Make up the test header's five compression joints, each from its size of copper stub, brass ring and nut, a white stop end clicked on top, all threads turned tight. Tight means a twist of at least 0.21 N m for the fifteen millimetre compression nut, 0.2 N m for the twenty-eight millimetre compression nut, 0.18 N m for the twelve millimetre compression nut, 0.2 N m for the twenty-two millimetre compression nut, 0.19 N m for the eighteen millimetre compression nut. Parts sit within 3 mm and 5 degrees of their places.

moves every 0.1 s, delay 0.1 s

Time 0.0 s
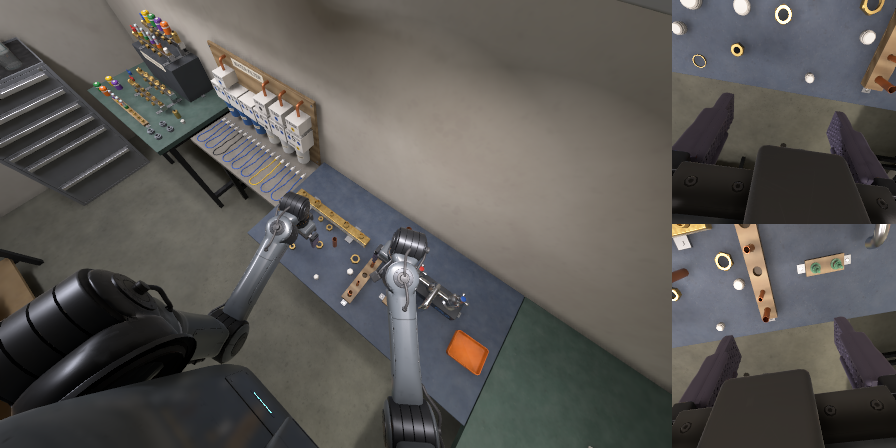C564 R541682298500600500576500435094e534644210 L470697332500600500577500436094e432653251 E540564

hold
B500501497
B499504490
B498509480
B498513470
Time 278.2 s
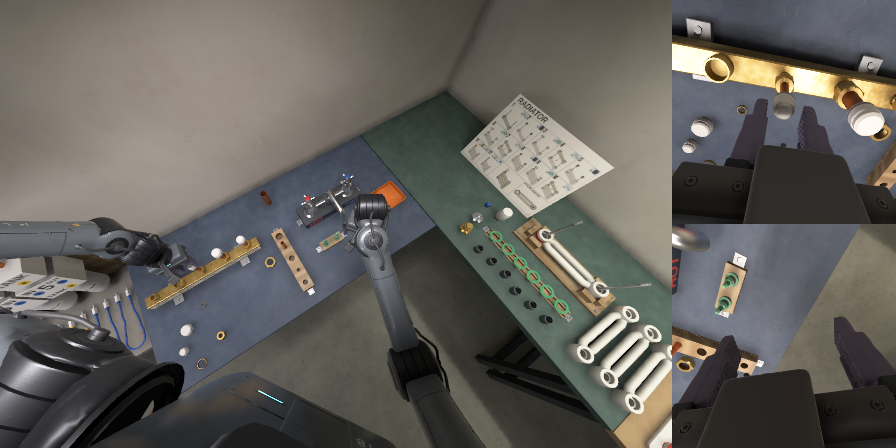C569 R522681308500600500592500462094e542642222 L375699288500600500584500554033e356559267 E522569

hold
hold
hold
hold
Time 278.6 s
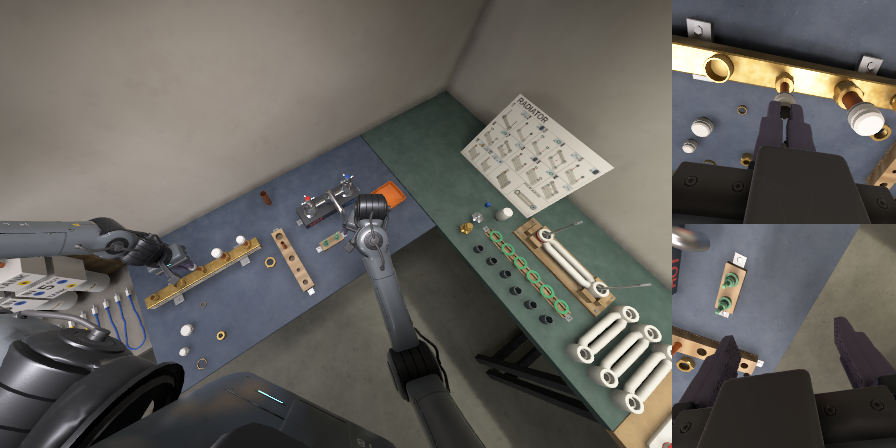C569 R522681308500600500592500462094e542642222 L375699288500600500584500554002e356559267 E522569

hold
hold
L500503500
L501507500
L501508499
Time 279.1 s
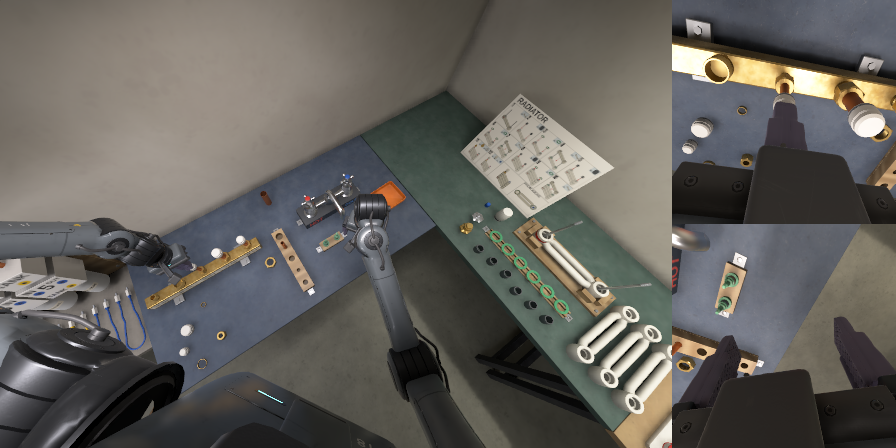C569 R522681308500600500592500462094e542642222 L375700288500600500584500554000e356560267 E522569

L501511498
L502514498
L502517497
hold
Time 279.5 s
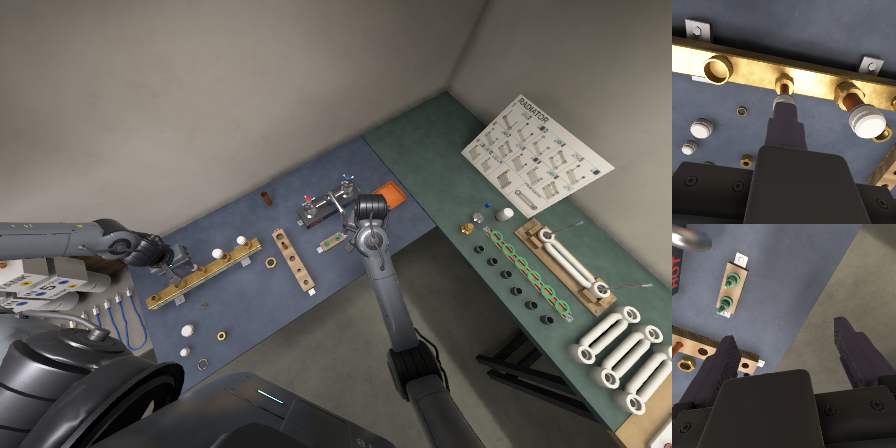C569 R520682307500600500593500462094e541643220 L374701286500600500584500554000e355561265 E522569

L502517498
hold
hold
L502508498
L503499498500500500531
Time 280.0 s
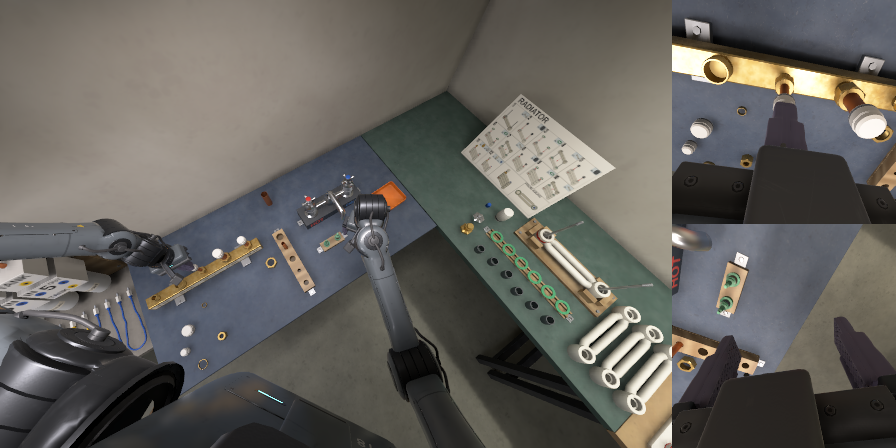C569 R521682308500600500592500462094e542643222 L375700288500600500584500554000e356561266 E522569

L508489500500501500500
L514480504500503500500
L528480511500505500500
L543487515500507500500
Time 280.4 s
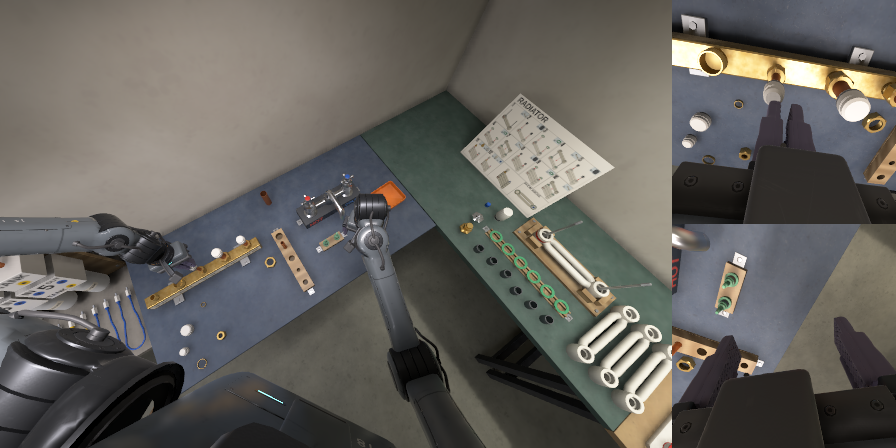C569 R521681308500600500592500462094e542642222 L379694289500600500586500551016e356557267 E522569

L554497518500509500500
L557505520500510500500
L557512520500510500500
L556517520500509500500
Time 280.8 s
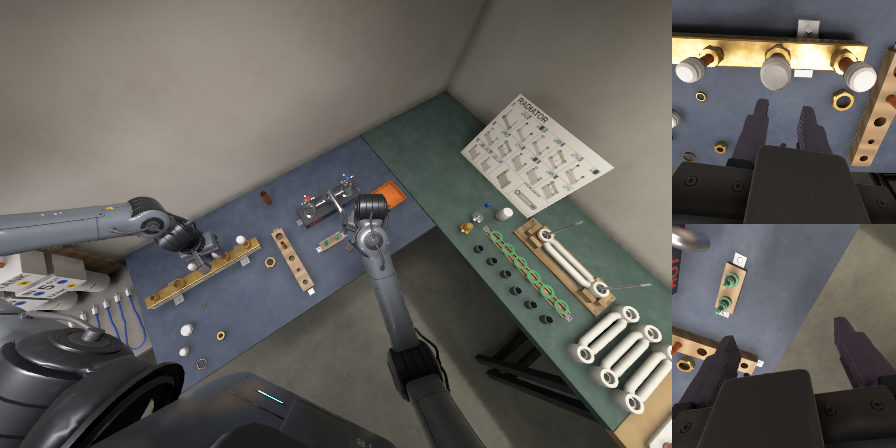C569 R522681308500600500592500462094e542642222 L403694297500600500592500539031e356570267 E522569

L556520519500509501500
L556520519500510501500
L556520519500509500500
L553520518500509500500
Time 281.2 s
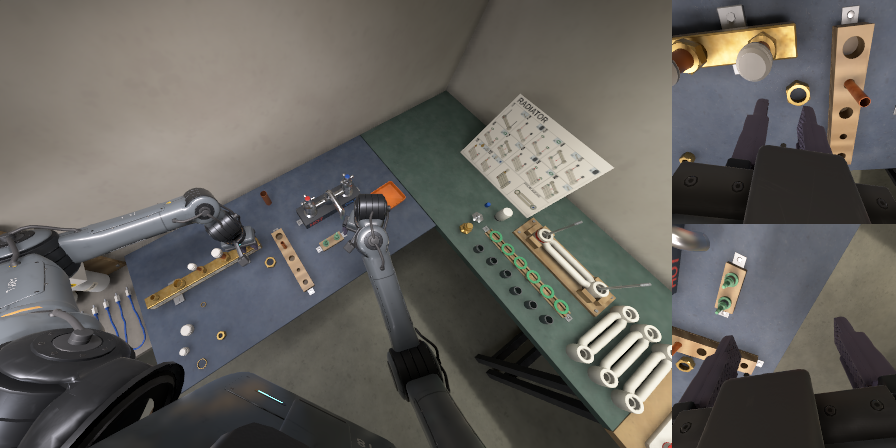C569 R522681308500600500592500462094e542642222 L428702306500600500597500525031e366601271 E522569

L546517515500508500500
L537513512500506500500
L525509509500504500500
L515505505500503500500
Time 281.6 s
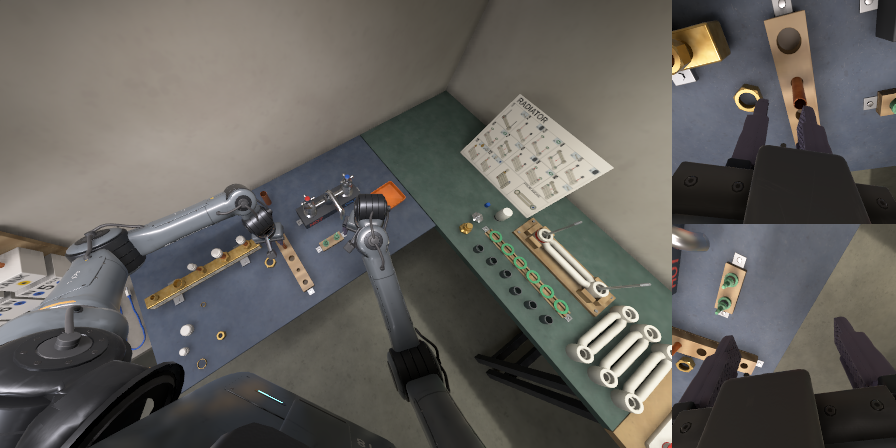C569 R522681308500600500592500462094e542642222 L447709312500600500599500515031e384618278 E522569

L507502502
L501501501
hold
hold
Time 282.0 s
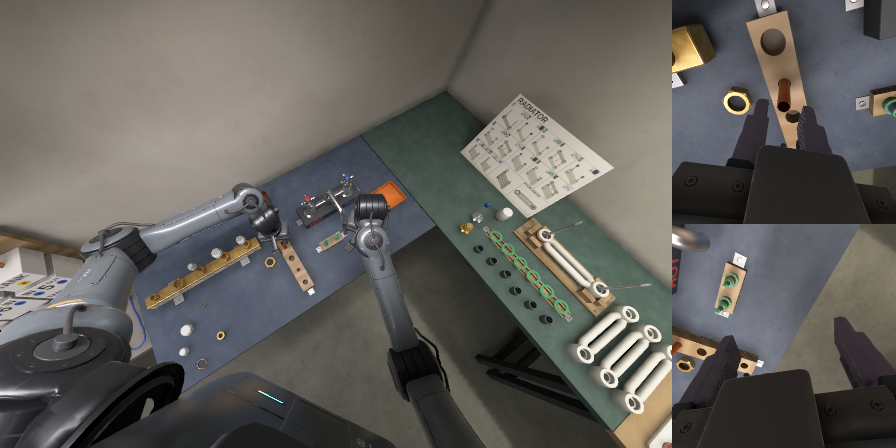C569 R522681308500600500592500462094e542642222 L449710313500600499599500513031e388620279 E522569

L500507500
L500514500
L501519499
L500521499
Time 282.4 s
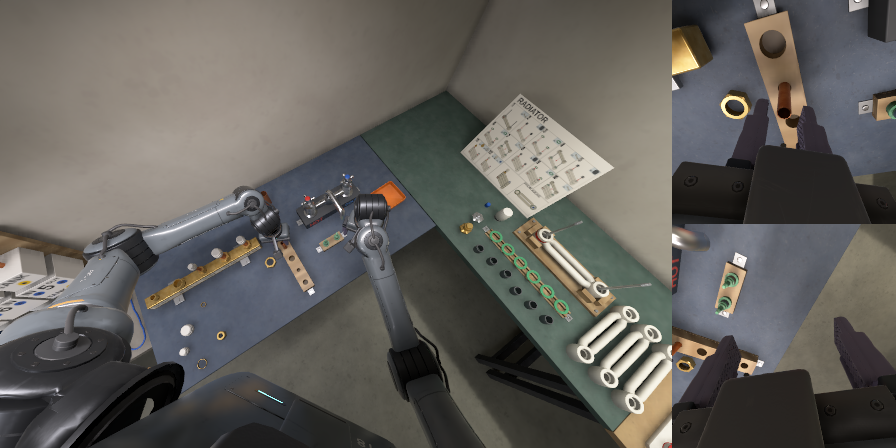C569 R522681308500600500592500462094e542642222 L449714313500600499599500513031e388621279 E522569

L499518500
L500513500
hold
L500502500
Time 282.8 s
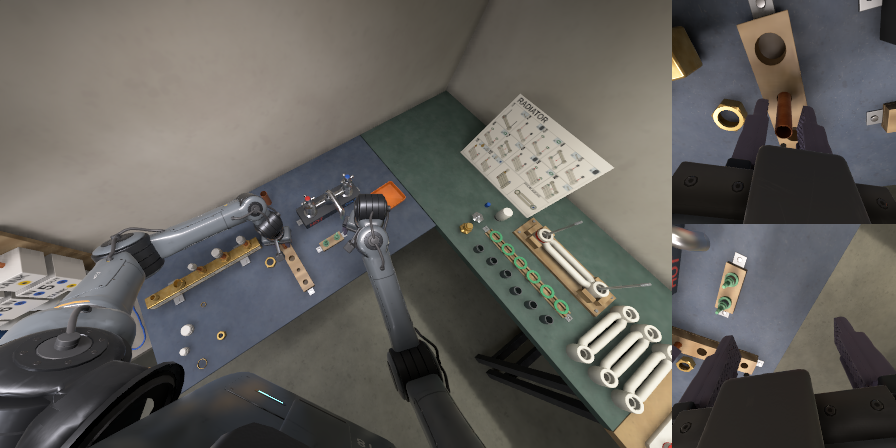C569 R522681308500600500592500462094e542642222 L449721313500600499599500513031e390623278 E522569

hold
L499500500501500500469
hold
hold
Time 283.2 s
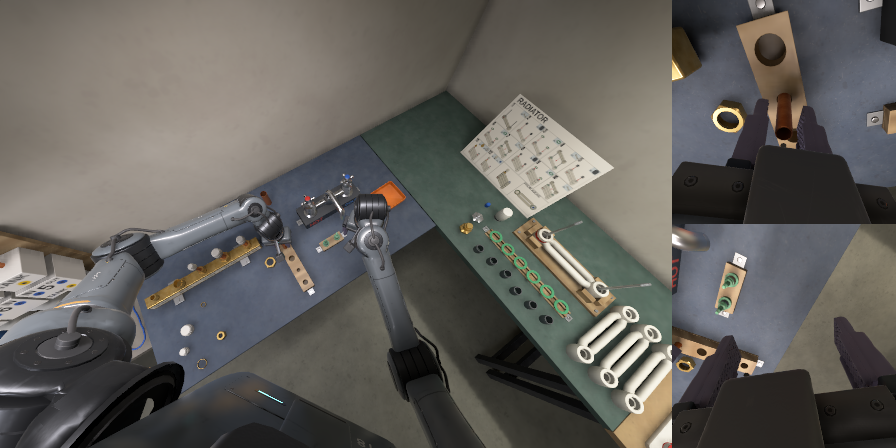C569 R522681308500600500592500462094e542642222 L449721313500600500599500513031e390623277 E522569

hold
hold
hold
hold
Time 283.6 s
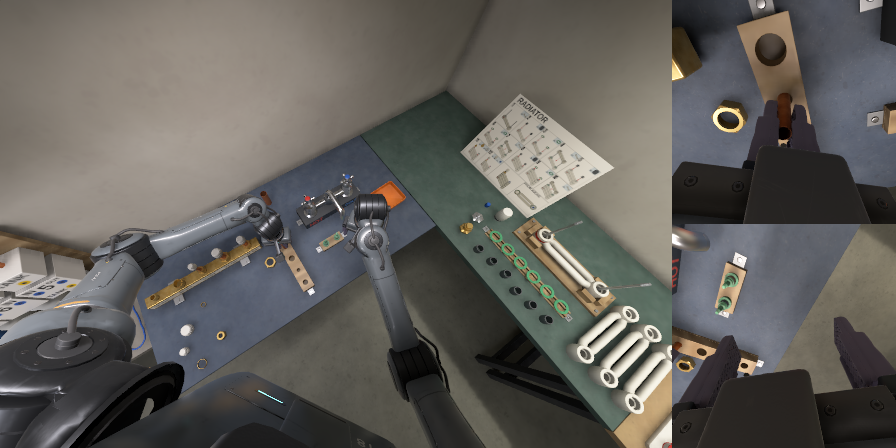C569 R522681308500600500592500462094e542642222 L449721313500600500599500513014e390623277 E522569

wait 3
L500491500e498495505
L500481500
L497466500
L492456497499499500500e484478508
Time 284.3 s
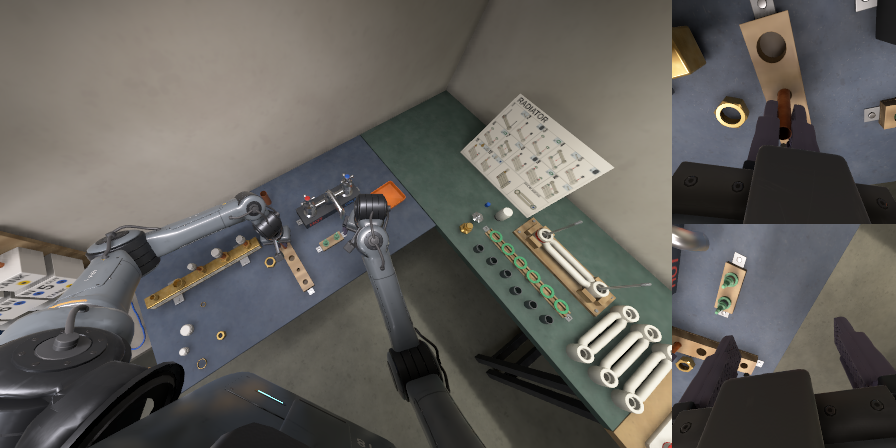C569 R522681308500600500592500462094e542642222 L449717313500600501599500513014e388621278 E522569

L479458491499498500500e474469505
L465466485499496500500e464465494
L454475478499495500500e457460484
L448479476500494500500
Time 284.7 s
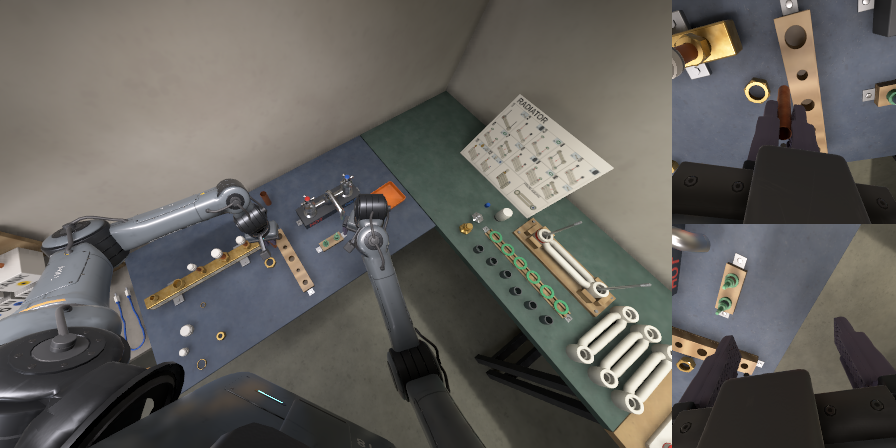C569 R522681308500600500592500462094e542642222 L440699309500600500599500516014e377609279 E522569

L447480477500494500500
L446481477500494500500
L447481477500494500500
L447481477499494500500
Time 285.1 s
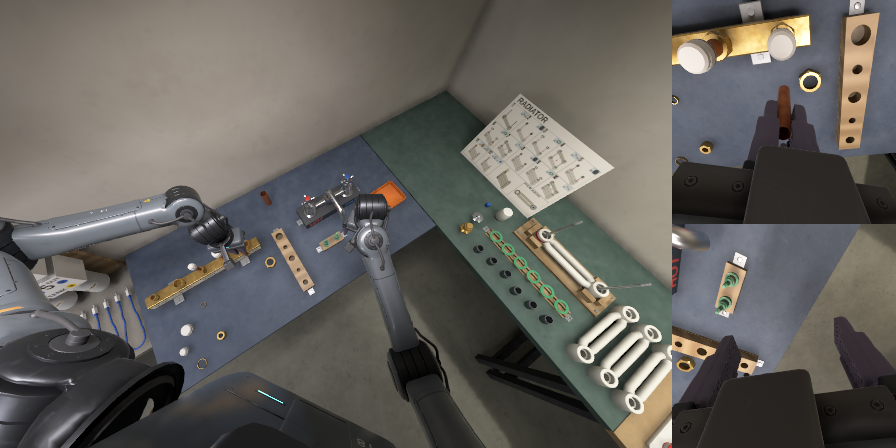C569 R522681308500600500592500462094e542642222 L417691299500600500597500525014e359585270 E522569

L446482477499494500500
L445484476500494500500
L444489476501494499500
L444495476500494499500
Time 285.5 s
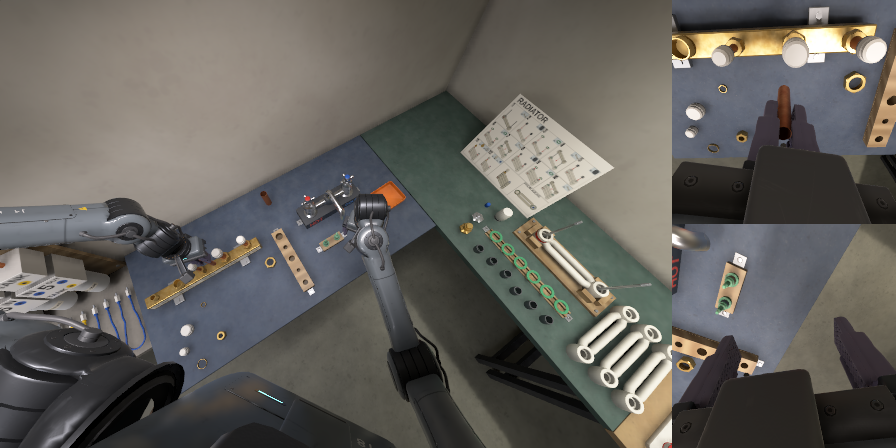C569 R522681308500600500592500462094e542642222 L393683288499600499594501534014e356552265 E522569

L444503476500494500500
L445509476500494500500
L446516476500494500500
L447522477501494501500
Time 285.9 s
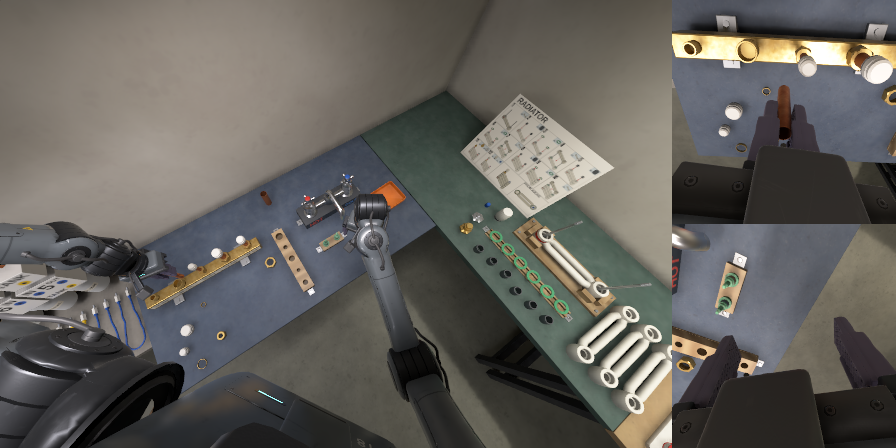C569 R522681308500600500592500462094e542642222 L369684278501600499591500542014e358540263 E522569

L451527478501494501500
L454528479500495500500
L460525482500496500500
L468521486500496501500
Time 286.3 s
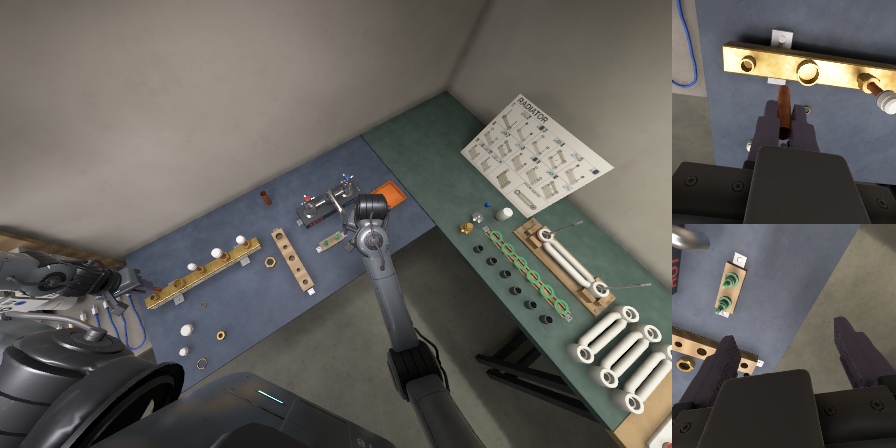C569 R522681308500600500592500462094e542642222 L347695268500600500587500550014e356550263 E522569

L479515491
L488508495500499500500
L494503498
L498501499
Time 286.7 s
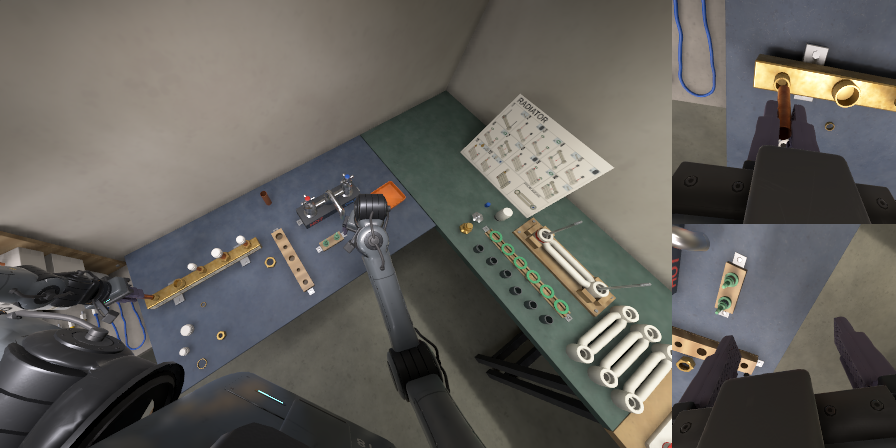C569 R522681308500600500592500462094e542642222 L336701264500600500585500553014e354558263 E522569

hold
hold
hold
L500502501
L501505501
